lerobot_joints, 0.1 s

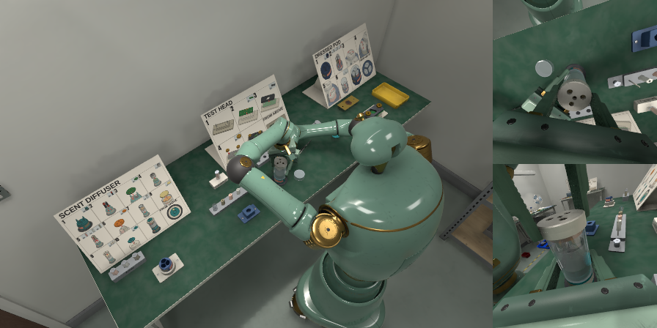R joints 72 18 -80 67 -59 82 -118, 462 59 908, -48 85 -23, 87 49 -2, 53. L joints 123 21 -111 104 -97 87 -157, 460 60 983, 1 0 -100, 48 88 0, 59. Torso joints 276. Base. Camera -150 655 2090, 50 -34 -79, -62 -78 -6
{"right_j1.pos": 72.4, "right_j2.pos": 18.2, "right_j3.pos": -80.4, "right_j4.pos": 67.1, "right_j5.pos": -58.6, "right_j6.pos": 82.1, "right_j7.pos": -117.9, "right_grip.pos": 48, "left_j1.pos": 123.3, "left_j2.pos": 20.5, "left_j3.pos": -111.1, "left_j4.pos": 103.5, "left_j5.pos": -97.1, "left_j6.pos": 87.0, "left_j7.pos": -157.5, "left_grip.pos": 53, "t1.pos": 276.0, "forward.pos": 0.0, "left.pos": 0.0, "turn_left.pos": 0.0}

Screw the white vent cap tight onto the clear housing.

{"right_j1.pos": 72.5, "right_j2.pos": 18.2, "right_j3.pos": -80.5, "right_j4.pos": 67.2, "right_j5.pos": -58.8, "right_j6.pos": 81.9, "right_j7.pos": -117.8, "right_grip.pos": 36, "left_j1.pos": 123.3, "left_j2.pos": 20.6, "left_j3.pos": -111.0, "left_j4.pos": 103.6, "left_j5.pos": -97.0, "left_j6.pos": 87.1, "left_j7.pos": -157.5, "left_grip.pos": 65, "t1.pos": 276.0, "forward.pos": -0.2, "left.pos": -0.2, "turn_left.pos": 0.0}
